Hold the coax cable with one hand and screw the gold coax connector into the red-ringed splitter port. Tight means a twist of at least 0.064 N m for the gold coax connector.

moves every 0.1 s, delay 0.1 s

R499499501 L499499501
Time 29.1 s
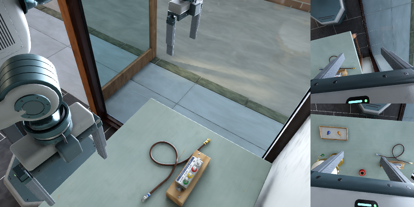C548 R458623307500600500565500576128e377567282 L523624435500600500565500576128e457524393

R500501501500502500500 L499501499501502500500
R502504502501504500489 L500503496502504500489
R506509504503508500500 L503509490504509500500
R510514507504513500491 L505514484506513500491
R513519509505518500500 L507519479507517500500
R515521510506521500492 L508521476509520500491
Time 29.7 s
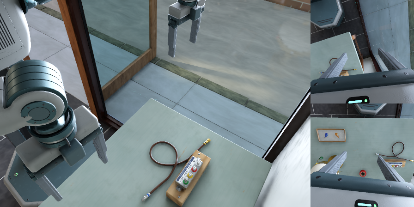C548 R460626309500600503573498568108e380570283 L525628432500600505573497568108e456529388

R517523510506522500500 L509522475509522500500
R517523511507522499491 L509522474510522500492
R517523511507522499500 L509522474510522499500e493527480
R517524511507522499491 L509522474509522499491
R518523511506522500500 L509523474509522499500
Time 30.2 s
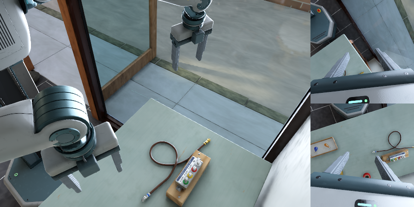C548 R468636313502599513591493542082e384577285 L529637421503598519590489541082e452540380

R518524511506523500491 L509523474509522500491
R519523511506523500500 L510523475510523500500
R518524510507523500491 L511523474510523500491
R518523510507522499500 L511522474510522500500
R518524510507522499491 L510522473509522500491e496522491
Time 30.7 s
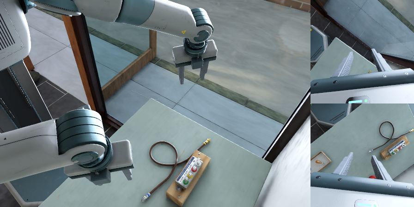C548 R476646317507598521599491509064e387585288 L534647410511595530599486508064e449552372

R518523510506522499500 L510522473509522499500e498517494
R518523510506522500491 L510522473509522499491e502513497
R519523510506522500500 L511522473509522500500e500517496
R519523510507523500493 L511522473509523500493e502519496
R520524511507523499500 L512523472509523500500e500526494
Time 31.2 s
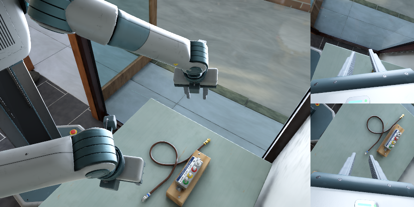C548 R484657321514595526597492476039e390593291 L539657399521590538596488475039e448558370

R520525510507523499500 L512524470510523499500e502526495
R521527511506522499500 L512525468510522499500e501530495
R522528511506522500496 L513526466509522499496e505531497
R523529512506522500500 L513527465509522500500e503536497
R523528511506521500500 L514527466508521500500e505539498
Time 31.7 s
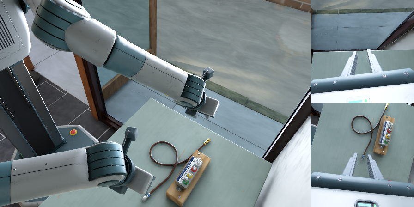C548 R493668325523593529584496445035e393601296 L544668385534584542583494444035e448569368

R519524509505518499500 L511524470507518500500e504536499
R514518507504514499500 L508518477506514499500e505527501
R508511505502509499500 L504511486503509499500e504521500
R504504503 L502505493e503513501
Le504507502
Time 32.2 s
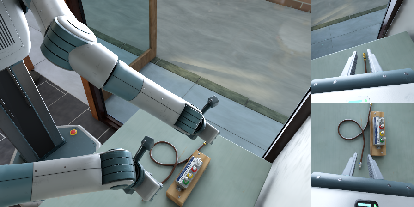C548 R500677328530591529570500428035e395606300 L548677375543580541569500427035e448578367

L500499500500501500500
L499499501
hold
R499499501
hold
R498499502 L499497501
L499497502
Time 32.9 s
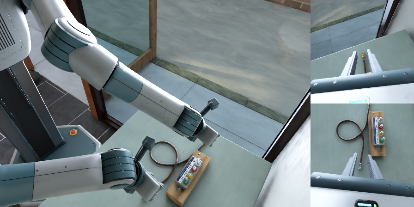C548 R500677329530591529569500428035e395607300 L549677374544580541568500427035e448578368

hold
hold
R499498501
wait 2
R499504501 L499504500
R500510501500501500493 L498510500500500499493
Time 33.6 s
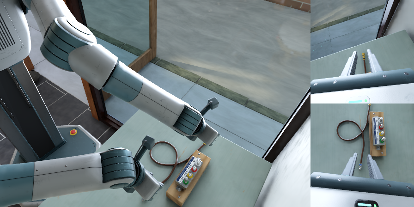C548 R500677329530591529569500428035e395607299 L549677375544580541568500427035e448578368

R500519501500502500500 L498519500501500499500
R501525502500502500493 L498526499501500498497
R501527501500502500500 L498528500
R501525501500502500500 L499525500501500498500
R500519501 L499518501
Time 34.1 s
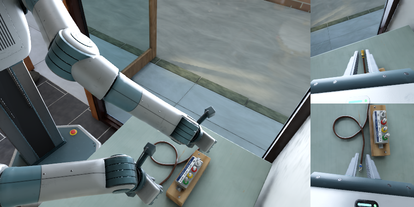C548 R501687329531591529568500426025e396612302 L548687374545579542568500427025e448587368

R500511501 L499512501
R499505501 L499505501
hold
hold
R499499501500500500476 L499499500500500500475
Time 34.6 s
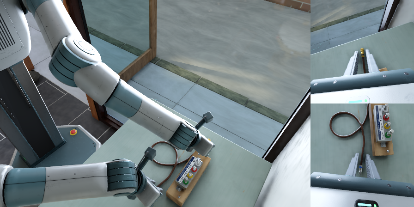C548 R501691329531591528567500426025e396614303 L548690374545578542568500427025e448590368

hold
hold
hold
hold
hold
R498498500 L499493501497499501500
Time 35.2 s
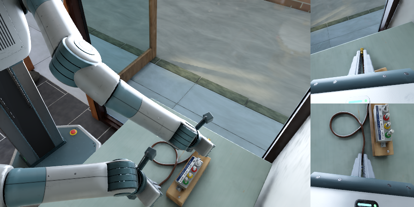C548 R501691329531591529567500426006e396614304 L548690374545578542568500427009e449591368

R498496500 L499486501494497502500
R497494499 L499476500489495504500
R496492499 L498469499485493505500e519455509
R495490499 L496467494482491507500
R494488499 L494469491480490508500
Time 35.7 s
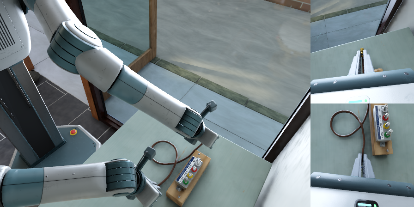C548 R500689329531591529567500426006e395613302 L548681373539586533574492433009e452576370

R493487498 L492474487479489508500
R493486497 L491477486479489508500e516464517
R492486496 L491478484479489508500e512471515
R492487497 L490478484479490508500e511476513
R491488496 L491478484478490508500e510480512
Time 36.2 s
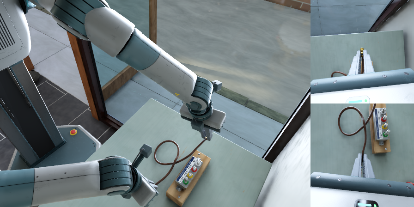C548 R497684327531591528567500426006e392610298 L545672367526596510584483449009e458559376

R491490496 L491478484478489508500e508482511
R491492496 L491479483478489508500e508486510
R490494496 L491481482478489507500e507488509
R490496495 L489486482479490508500e506494507
R490497496 L488490480479490508500e504499504
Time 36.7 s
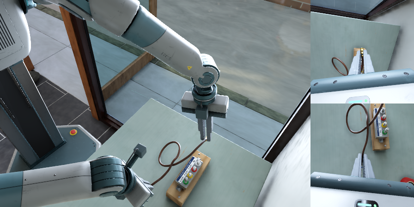C548 R494681325531591528567500426006e389609294 L542664360516597483593479469009e459551380

R490498496 L487495479479490508500e505505502
R490499496 L487497479478489507500e504509499
R491499496 L487499479478489507500e503512498
R491499497 L487498479478489507500e502513497
R492499496 L487498478478489507500e504514498
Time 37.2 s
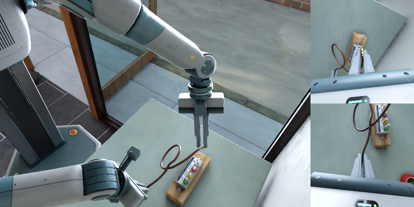C548 R491680323531591528567500426006e385609291 L536663351511589456598483490009e459552379

R492499496 L488497479478490507500e504515498
R493500497 L489499480478490508500e504518498
R493499498 L489502482479490508500e505523497
R494499499 L491505485479490507500e509524500
R495499499 L492509489480490507500e510526501
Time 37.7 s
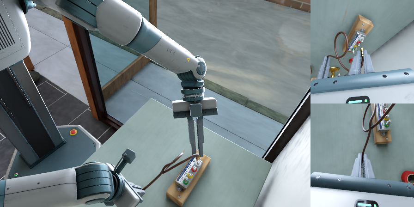C548 R488680321531591529567500426006e383609289 L532664342511573433599493508009e460559378

L495509494484492505500e510524502
R497499499 L497508497488494504500e506523500
R498499500
hold
L499499500
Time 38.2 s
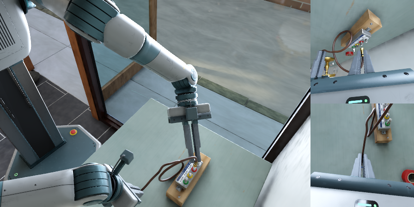C548 R487681321531591529567500426006e382609289 L531667340514562423599500517009e462566378

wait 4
L498500500
hold
hold
hold
L500500501497500501500
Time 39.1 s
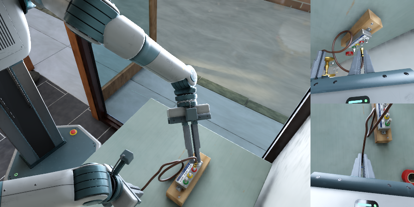C548 R487680321531591529567500426006e382609289 L531668340514562423599500517009e462566378

L501501502495500501500
L501503502
L500504502e502516499
L499504501e498516496
L498504500e496515495
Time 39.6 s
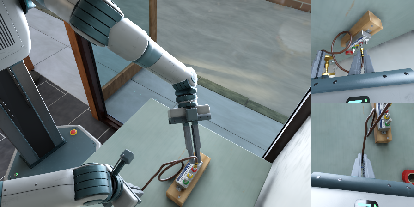C548 R487680321531591529567500426006e382609289 L532669341513559420599501517009e463570378

L499504500e498513497
L499504501
L499504501
L499504500
hold
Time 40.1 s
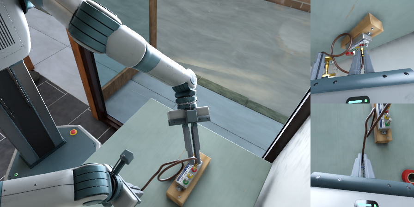C548 R487680321531591529567500426006e382609289 L531671341513559420598501517009e463573377

hold
hold
hold
L499501500500500500512
hold
hold
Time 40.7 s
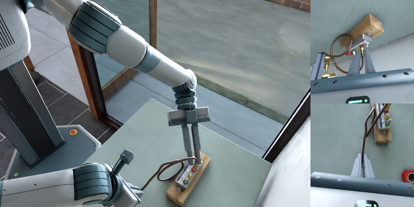C548 R487681321531591529567500426006e382609289 L531672340513559420598501517021e463573377

hold
L499498501502500500500
L499498501504500501500
L499500500509500501500
L499501500514500502500
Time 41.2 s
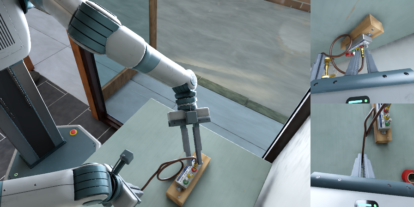C548 R487680321531591529567500426006e382609289 L531672340513562423598502517021e462572377

L499501500519500503500
L499501500523500503500
L500501500524500503500
L500501501525500503500
L501501501525500503500
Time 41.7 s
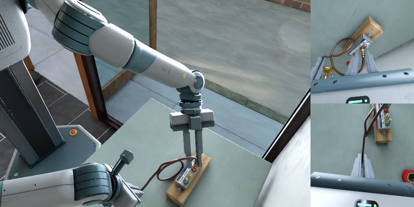C548 R487680321531591529567500426006e382609289 L531673340508583445598501517021e454570372

L500501501525500503500
L500502501525500503500
L499502500525500503500
L499502500524500503500
L500502500523500503500
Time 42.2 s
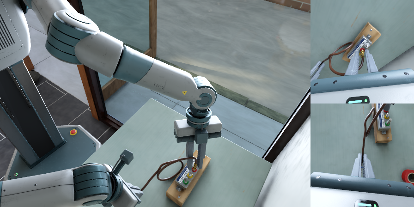C548 R487680321531591529567500426006e382609289 L531674340503598478599501517021e451576369

L500502501520499503500
L500501502516499502500
L499501502510500501500
hold
hold
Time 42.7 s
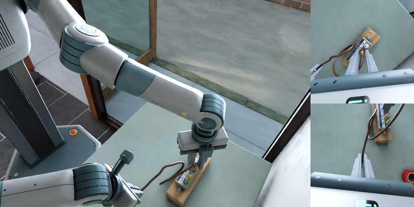C548 R487680321531591529567500426006e382609289 L532675340500600499598500517021e455583372

hold
hold
L499501501501500500497
hold
hold
L499501501500500500482
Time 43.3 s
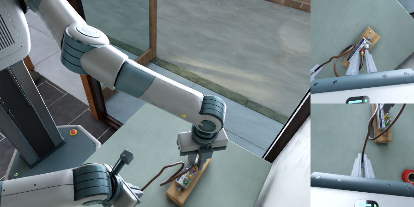C548 R487680321531591529567500426006e382609289 L532675340500600500599500517018e455584372

L499500501500501500500
L498500501500506500500
L498500501500524500500
L498500501500544501500
L498500501500558501500
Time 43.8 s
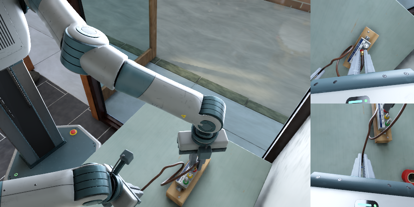C548 R487680321531591529567500426006e382609289 L532675340500600500600500495011e455584372

L498500501500564500500
L499500501500566500500
L499500501500567500500
L499500501500568500500e508499505
L499500501500564500500
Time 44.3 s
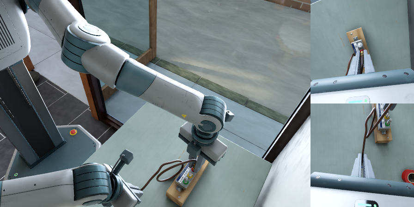C548 R487680321531591529567500426006e382609289 L531675340500600500554500416011e456583372

L499500501500547500500
L499500501500524500510
L499500501499491500507
L499500501499462500500
L499499501499443499500
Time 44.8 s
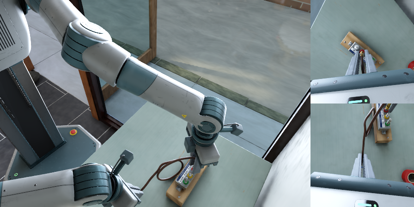C548 R487681321531591529567500426006e382609289 L532676340500600500535500406018e456582372

L499498501500435500500
L499498501500433500500
L499499501500432500500
L499499501500432500500
L498499501500435500500e504506503
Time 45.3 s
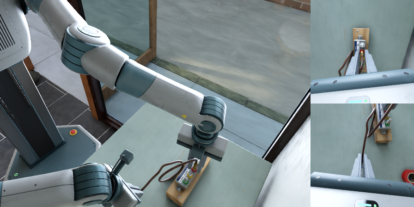C548 R487680321531591529567500426006e382609289 L531676340500600500597500475019e455584372

L499498501500453500500
L499498501500473500481
L500499501500490500500
L499499502500502500500
L498499501500523500500
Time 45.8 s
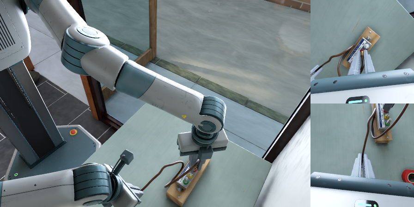C548 R487680321531591529567500426006e382609289 L532675340500600500599500515011e455584372

L498499501500543500500
L498499501500558501500
L498499501500564501500
L499499501500566500500
L499499501500567500500
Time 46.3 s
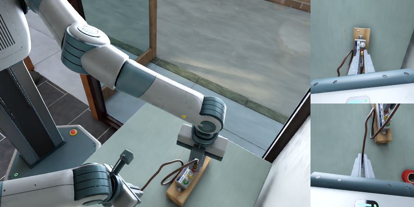C548 R487680321531591529567500426006e382609289 L531675340500600500582500443011e456583372

Re503501503 L499499501500567500500e508498505
L499499501500564500500
L499499501500547500500
L499499501499524500510
L499499501499490500507
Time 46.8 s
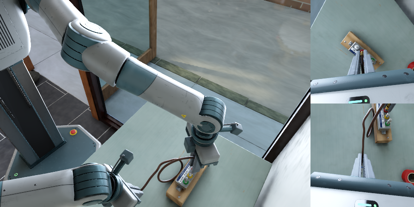C548 R487680321531591529567500426006e382609289 L531675340500600501518501402013e456581372

L499499501499461500500
L499499501500442500500
L499498501500434500500
L499498501500433500500
L499498501500432500500
